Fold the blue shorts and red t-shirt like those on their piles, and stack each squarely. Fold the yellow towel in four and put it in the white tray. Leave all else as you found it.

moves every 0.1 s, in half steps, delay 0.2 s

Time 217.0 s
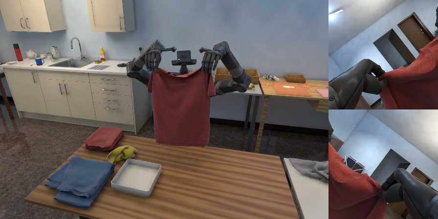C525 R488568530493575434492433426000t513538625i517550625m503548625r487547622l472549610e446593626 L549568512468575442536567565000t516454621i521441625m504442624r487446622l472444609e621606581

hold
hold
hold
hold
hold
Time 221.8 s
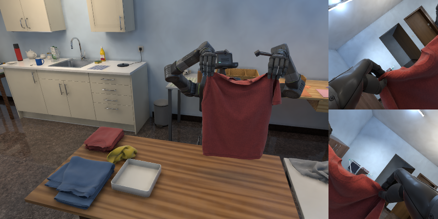C525 R555568499493574433492433426000t513538625i517550625m503548625r487547622l472549610e511593595 L616568482468574441535567566000t516454621i521441625m504442624r487446622l472444609e687606552

hold
hold
hold
hold
hold
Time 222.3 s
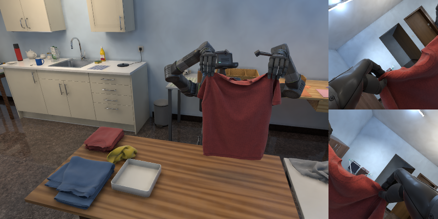C525 R555568499493574433492433426000t513538625i517550625m503548625r487547622l472549610e511593595 L616568482468574441535567566000t516454621i521441625m504442624r487446622l472444609e687606552

hold
hold
hold
hold
hold
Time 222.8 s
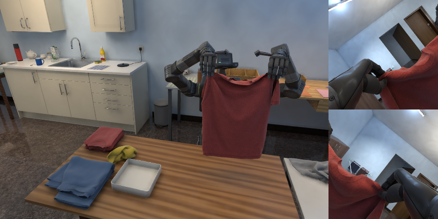C525 R555568499493574433492433426000t513538625i517550625m503548625r487547622l472549610e511593595 L616568482468574441535567566000t516454621i521441625m504442624r487446622l472444609e687606552

hold
hold
hold
hold
hold
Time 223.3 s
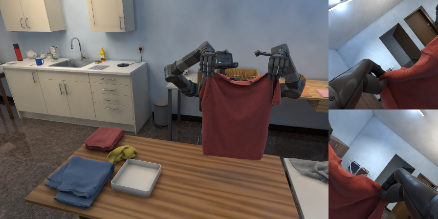C525 R555568499493574433492433426000t513538625i517550625m503548625r487547622l472549610e511593595 L616568482468574441535567566000t516454621i521441625m504442624r487446622l472444609e687606552

hold
hold
hold
hold
hold
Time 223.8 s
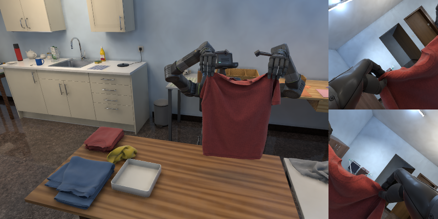C525 R555568499493574433492433426000t513538625i517550625m503548625r487547622l472549610e511593595 L616568482468574441535567566000t516454621i521441625m504442624r487446622l472444609e687606552

hold
hold
hold
hold
hold
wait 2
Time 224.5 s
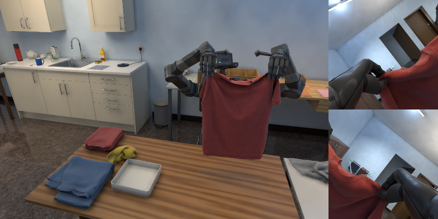C525 R555568499493574433492433426000t513538625i517550625m503548625r487547622l472549610e511593595 L616568482468574441535567566000t516454621i521441625m504442624r487446622l472444609e687606552

R490504493498500499500 L490502493
R479510481496500501500 L481510479497500501500
R465520464494500500500 L467520464495500503500
R458524453494500500500 L458524453492500504500
R456526448492500499500 L456526448491500503500
R454524448491500501500 L454526448491500503500
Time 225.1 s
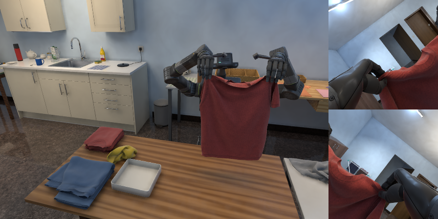C525 R550572492493572431492431428000t513538625i517550625m503548625r487547622l472549610e509597593 L611572475467572439533569564000t516454621i521441625m504442624r487446622l472444609e683608549

R455526450489500501500 L456526448492500504500
R455526450489500501500e491528489 L455526450492500504500
R455526450491500501500 L456526448491500503500
R455526450491500501500 L456526448490500505500e461514485
R458528449491500501500 L458526449492500506500
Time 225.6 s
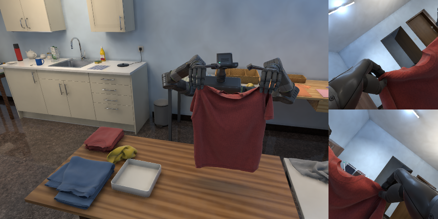C525 R538579478492567426493426434000t513538625i517550625m503548625r487547622l472549610e507604589 L599579461465567435532574559000t516454621i521441625m504442624r487446622l472444609e674613544

R458528449489500501500 L458526449492500504500
R458526449489500501500 L456526448491500503500
R457526451492500499500 L456526448491500503500
R457524451492500499500 L458526449492500504500
R457526451491500501500 L457524451492498504500
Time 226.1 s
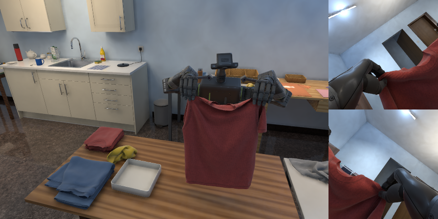C525 R527586464492561421494421439000t513538625i517550625m503548625r487547622l472549610e509611584 L588586447463561431529579554000t516454621i521441625m504442624r487446622l472444609e662616541

R458526449489500501500 L457526451491498503500
R459526451491500501500 L459526451491500503500
R467520460492502499500 L467518460492500504500
R477514474494502500500 L477510472494500505500
R487506489 L489504488
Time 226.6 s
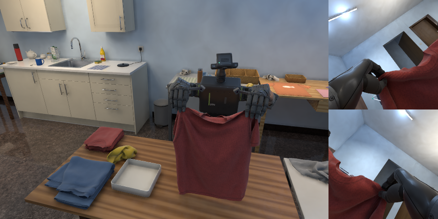C525 R517593451492556418494417444000t513538625i517550625m503548625r487547622l472549610e520615577 L578593434461556427527583549000t516454621i521441625m504442624r487446622l472444609e641617542

R496500501497500501500 L496504501
hold
hold
hold
hold
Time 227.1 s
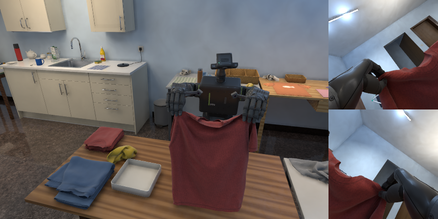C525 R515594449492554417494416446000t513538625i517550625m503548625r487547622l472549610e526615575 L576594431460554426526584548000t516454621i521441625m504442624r487446622l472444609e631615545

hold
hold
hold
hold
hold
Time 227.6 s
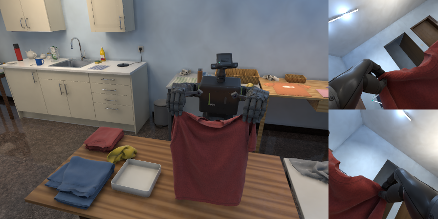C525 R515594449491554417494416446000t513538625i517550625m503548625r487547622l472549610e526615575 L576594431460554426526584548000t516454621i521441625m504442624r487446622l472444609e631615545

hold
hold
hold
hold
hold
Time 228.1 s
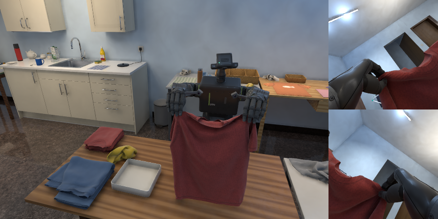C525 R515594449491555417494416446000t513538625i517550625m503548625r487547622l472549610e526615575 L576594431460554426526584548000t516454621i521441625m504442624r487446622l472444609e631615545

hold
hold
hold
hold
hold
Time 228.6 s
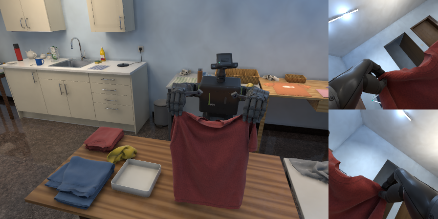C525 R515594449491555417494416446000t513538625i517550625m503548625r487547622l472549610e526615575 L576594431460554426526584548000t516454621i521441625m504442624r487446622l472444609e631615545

hold
hold
hold
hold
hold
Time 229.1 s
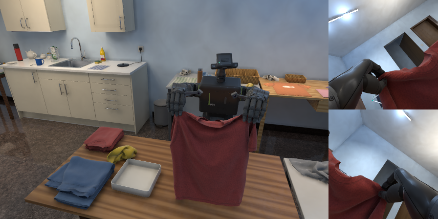C525 R515594449491555417494416446000t513538625i517550625m503548625r487547622l472549610e526615575 L576594431460554426526584548000t516454621i521441625m504442624r487446622l472444609e631615545

hold
hold
hold
hold
hold
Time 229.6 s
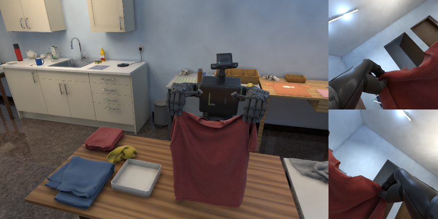C525 R515594449491555417494416446000t513538625i517550625m503548625r487547622l472549610e526615575 L576594431460554426526584548000t516454621i521441625m504442624r487446622l472444609e631615545

hold
hold
hold
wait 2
R502500513 L502504513501500498500
R502510520502500501500e446506519 L502514520503500499500
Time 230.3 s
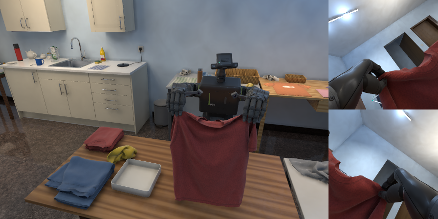C525 R515594449491555417494416446000t513538625i517550625m503548625r487547622l472549610e526615575 L576594431460554426526584548000t516454621i521441625m504442624r487446622l472444609e631615545

R500528527504500499500 L502528528505500497500
R501542536509500499500 L501536538507500498500
R499548544509500499500 L499546544508500496500
R498546546509500499500 L498546546508500496500
R500542546509500499500e442520530 L496542547508502496500
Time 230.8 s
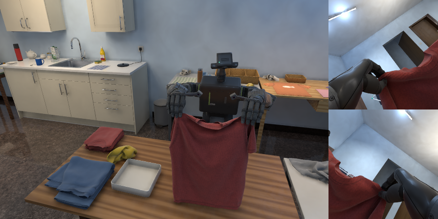C525 R515600454491558419494418443000t513538625i517551625m503548625r487547622l472549610e509619582 L576600436462558428527582551000t516454621i521441625m504442624r487446622l472444609e649623539

R500542546509500499500e448514532 L498540547509500497500e539524496
R498540547509498499500e452518531 L498542547509500497500
R498540546509498499500e459516529 L498536547508500496500
R500542546511500499500e464518528 L500542546508502494500
R505542544513500500500e472512523 L501542542510500495500
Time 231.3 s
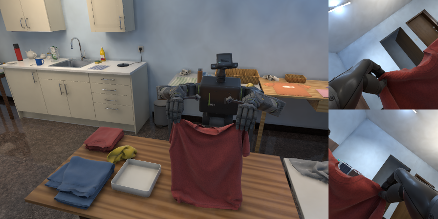C525 R514611465492563423493422437000t513538625i517551625m503548625r487547622l472549610e495624590 L575611447464564432530577556000t516454621i521441625m504442624r487446622l472444609e660630538

R508542542513500498500e474514521 L508544542510500495500
R510540541513500498500e477510520 L508542542512498495500
R512542542513502498500e479512521 L512542542513498493500
R515540540513502498500e485506514 L512540542513498493500
R515538540513502498500 L514538542513500493500
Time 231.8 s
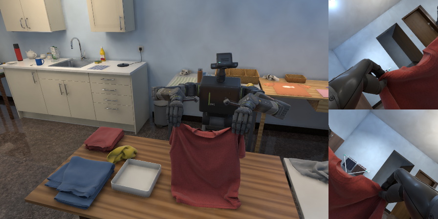C525 R515623475492571430492429430000t513538625i517551625m503548625r487547622l472549610e488627596 L576623458467571437532571563000t516454621i521441625m504442624r487446622l472444609e667634538

R516544541515502499500 L514544542513498493500
R515544540515502500500 L513542540513498493500
R515542540513502500500 L513542540513498493500
R511536537511502499500 L512536535510498495500
R509526530509500499500 L509526530508498496500
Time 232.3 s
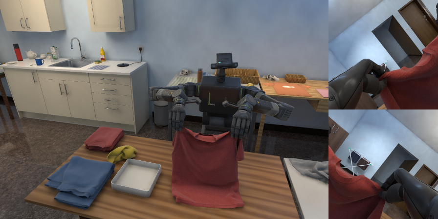C525 R519634485492578438490438422000t513538625i517551625m503548625r487547622l472549610e484629601 L580634468472578444535562570000t516454621i521441625m504442624r487446622l472444609e672637539

R507516519507500498500 L507514519505500497500
hold
L501500503503500499500
hold
hold
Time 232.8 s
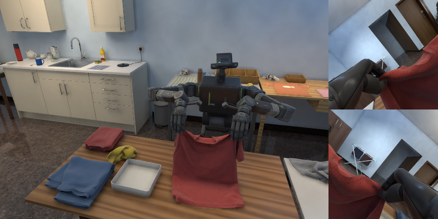C525 R520640491492582443488443419000t513539625i517551625m503548625r487547622l472549610e482630602 L581639473475582448536558573000t516454621i521441625m504442624r487446622l472444609e674639539

hold
hold
R504496501
L504498501
hold
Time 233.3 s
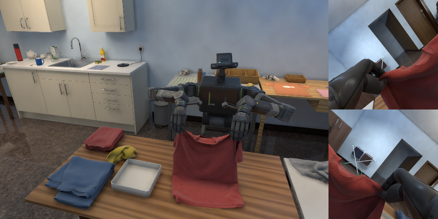C525 R520640491492582443488443419000t513539625i517551625m503548625r487547622l472549610e483630602 L581639473475582449536557574000t516454621i521441625m504442624r487446622l472444609e674639539

hold
L501496503
hold
hold
hold
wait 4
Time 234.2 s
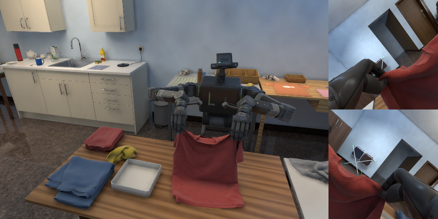C525 R520640490492582443488443419000t513539625i517551625m503548625r487547622l472549610e483630602 L581639473475582449536557574000t516454621i521441625m504442624r487446622l472444609e674639539

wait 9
R505506510503500503500 L503506511501498496500
R509514518506502506500 L504516520502498492500
R514526530512504508500 L507526532506496487500
R516534536516504509500e503490499 L509534537507494483500
R518540541519504512500 L509540543509494480500
R516540541519504512500 L509540543509494480500e496492499
R519540540519506512500 L509540543510494480500
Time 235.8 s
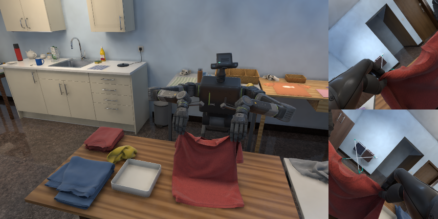C525 R523646496486586451490449414000t513539625i517551625m503548625r487547622l472549610e482629603 L583646479485586451539551577000t516454621i521441625m504442624r487446622l472444609e675639539

R519540540519506512500 L509540543510492480500
R519540540517504512500 L508540542509494480500
R517540539517504512500 L508540542509494480500
R516542541519504512500 L509540543509494480500
R517538539519506512500e510492488 L510540541510494480500
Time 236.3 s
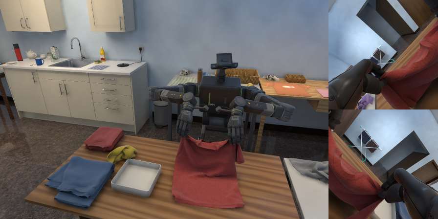C525 R527657507475590465490462408000t513539625i517551625m503548625r487547622l472549610e484629601 L586657489502591458542538583000t516454621i521441625m504442624r487446622l472444609e672638539

R515534532516504509500 L508532534509494484500
R512522523511504506500 L504524527506496489500
R506512514507502504500 L503512516502498494500
hold
L502496501501500498500
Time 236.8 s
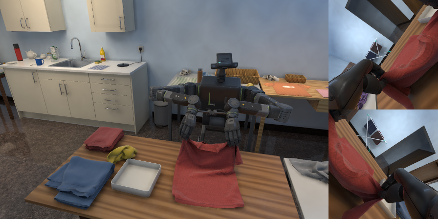C525 R530665515467592478489473404000t513539625i517551625m503548625r487547622l472549610e486628599 L588666498516592464543526586000t516454621i521441625m504442624r487446622l472444609e670639538

hold
hold
hold
hold
L501498503
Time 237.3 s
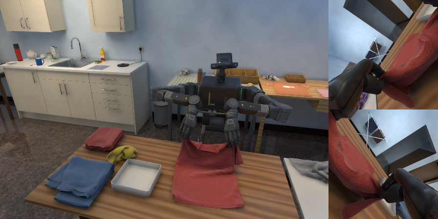C525 R530666515466592479490474404000t513539625i517551625m503548625r487547622l472549610e486628598 L588666498517592464543526587000t516454621i521441625m504442624r487446622l472444609e669639538

R501498503
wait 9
R501498503501494496500 L501498503502504501500
R501500503504486495500 L501500504506510502500
R501504503509478492500 L502504507510518503500
R501506503511472491500 L503506509513522504500
R501506503509470490500 L503506509515524505500e531504508
R501504504509470490500 L503504509515524505500e531502508
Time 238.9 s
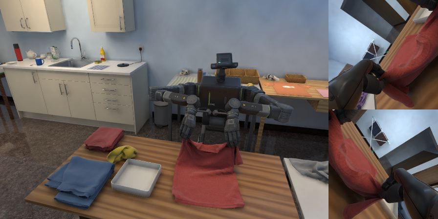C525 R530667515472594479499478402000t513539625i517551625m503548626r487547622l472549610e483629602 L588666499513594467550522584000t516454621i521441625m504442624r487446622l472444609e673640539

R501504504510470488500 L503504509513526504500
R501508504512470489500 L503508509514526502500
R503510503512468495500 L501512509513524498500
R505512504512468502500 L498514512513524493500
R507514504511468504500e504498495 L498516514511524491500
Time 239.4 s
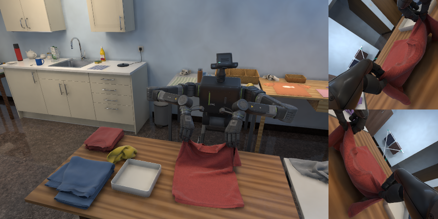C525 R531669516486597483523487404000t513539625i517551625m503548626r487547622l472549610e479632607 L589669501505597477566514573000t516454621i521441625m504442624r487446622l472444609e680641541

R508516507513470506500 L497516516509524490500
R506516506513470506500 L497516516509522490500
R508518507515470507500 L497518516510522488500
R507518504513470506500 L496518513510522488500
R509516505513468506500 L495518515510524488500
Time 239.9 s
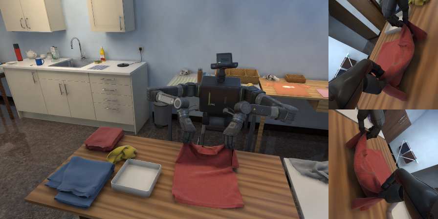C525 R532673517485598490549498413000t513539625i517551625m503548626r487547622l472549610e480632605 L588673505509598485581502559000t516453621i521441625m504442624r487446622l472444609e679642541

R506516506513468506500 L497516516510524488500
R508516507513470506500 L497516516509524490500
R507514504511476506500 L496512511509518492500
R505510504509482505500 L497510510506514494500
R503504503506490502500
